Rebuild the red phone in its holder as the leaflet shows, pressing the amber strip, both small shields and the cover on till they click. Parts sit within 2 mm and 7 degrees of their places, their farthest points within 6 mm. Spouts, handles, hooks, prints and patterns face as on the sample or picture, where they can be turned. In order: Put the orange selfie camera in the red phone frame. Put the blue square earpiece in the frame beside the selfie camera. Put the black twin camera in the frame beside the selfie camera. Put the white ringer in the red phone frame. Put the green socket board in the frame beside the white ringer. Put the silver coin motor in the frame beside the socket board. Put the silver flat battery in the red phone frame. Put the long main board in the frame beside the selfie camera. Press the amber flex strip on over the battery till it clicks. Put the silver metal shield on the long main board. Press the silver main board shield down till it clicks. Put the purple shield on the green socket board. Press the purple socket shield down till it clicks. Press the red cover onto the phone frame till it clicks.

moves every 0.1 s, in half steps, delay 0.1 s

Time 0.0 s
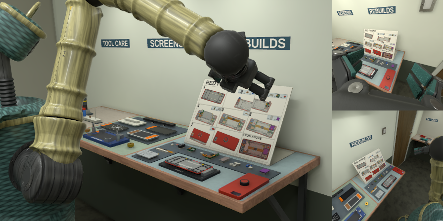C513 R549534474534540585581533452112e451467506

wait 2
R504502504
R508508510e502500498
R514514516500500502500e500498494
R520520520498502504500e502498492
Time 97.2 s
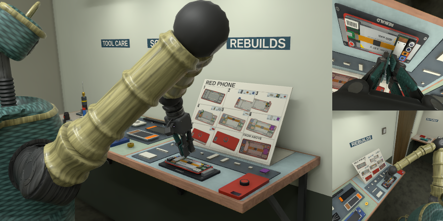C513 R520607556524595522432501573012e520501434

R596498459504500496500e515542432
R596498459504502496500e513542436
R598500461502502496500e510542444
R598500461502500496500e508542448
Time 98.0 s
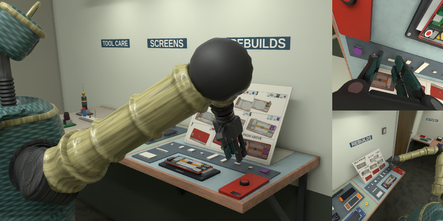C513 R563607539528592526432500573033e525520410

R586498465502502496500e504532474
R572502473502502496500e504526480
R544504482
R520508492500500498500
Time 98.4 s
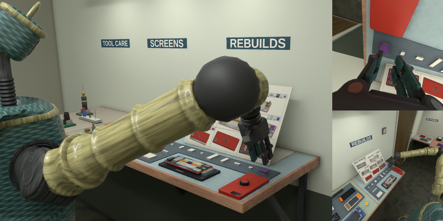C513 R580607532530592527432500574033e526526406

R504510498
R500510500
R500510502
R498508502
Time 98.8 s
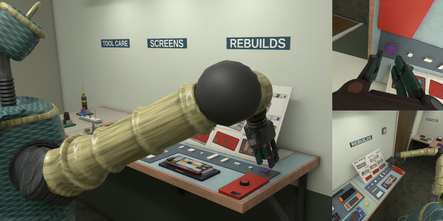C513 R582610532530591527432501574033e527527406

R498504502
hold
hold
R498504500
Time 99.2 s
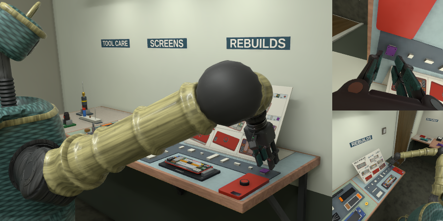C513 R582611532530591527432501574033e527527406

R498508500
R498512500
R498510500
R498506500
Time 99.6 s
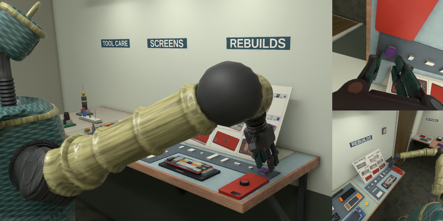C513 R582613532530591527432501574033e527527406

hold
hold
R500500502502500500483
hold
R498500500
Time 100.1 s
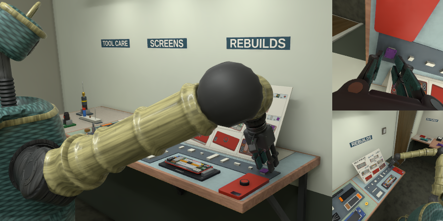C513 R582613532530591528432500574029e527528406

R498500500
hold
R500496500
R500488502498500500504
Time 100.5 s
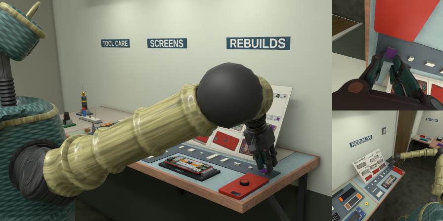C513 R582613532530591528432500574023e527528405

R498476502
R492468502
R474472504e492496490
R454484506
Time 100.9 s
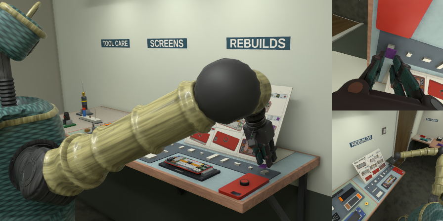C513 R579608532530591527432500574023e526526405

R428494511
R404496515
R392496515e486478498
R392498515e488478500
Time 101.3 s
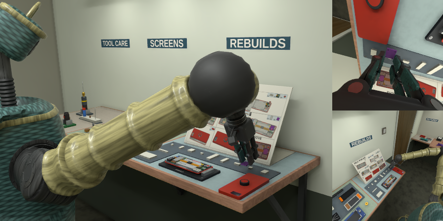C513 R560606534531591527433501574023e523521404

R394502515e488474508
R394500515e488470514
R400498515e490470518
R414500513
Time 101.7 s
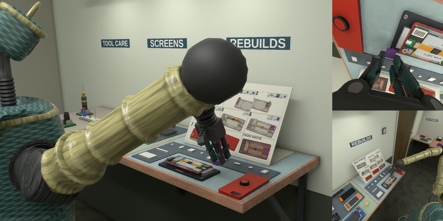C513 R538606537531591527433501574023e520515407

R444504510
R472504504
R490504502
R496504502
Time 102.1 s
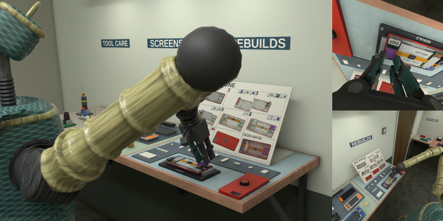C513 R530607538531591527432501574023e519512410

hold
R500500500
hold
hold
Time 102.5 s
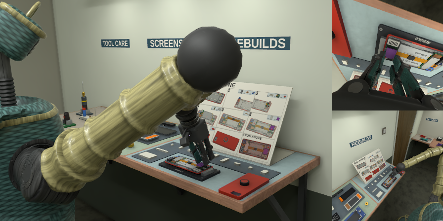C513 R529607538530591527432501574023e519512410

hold
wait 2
R500504500
R500506502
R498506502
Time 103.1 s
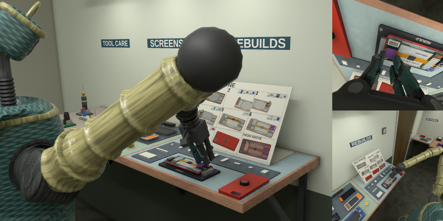C513 R530608538531591527432501574023e519512410

R498504500
R498504500
hold
R500502500
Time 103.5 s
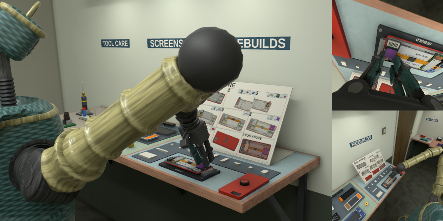C513 R529609538531591527432501574023e520512411

R500500500500500500510
R500500500502500500506
hold
hold
hold
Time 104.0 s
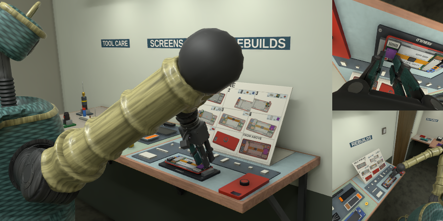C513 R529609538530591528432500574023e520512410

hold
hold
R500496502
R500494502
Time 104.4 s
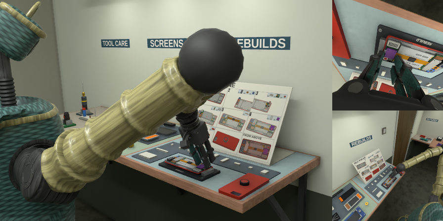C513 R530609538530591528432500574029e520512410

R500494502
R502494502500500500479
hold
R500500500
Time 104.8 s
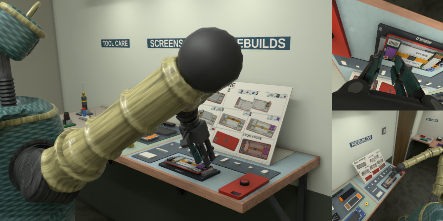C513 R530608538530591528432500574023e519512410

R498502500
hold
hold
hold
